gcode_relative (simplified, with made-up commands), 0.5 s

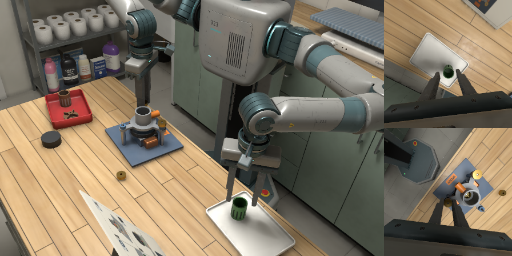R 496 -54 102, 0 0 -100, 95 31 0, 25. L 602 393 76, -1 0 -100, 46 -89 0, 52. Camera 1188 657 777, -63 -47 -62, -63 78 5

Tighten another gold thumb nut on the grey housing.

T1 G91 G1 X0.0 Y0.1 Z-0.3 A0.0 B0.1 C6.6 S40.3
T2 G91 G1 X0.1 Y-0.1 Z0.0
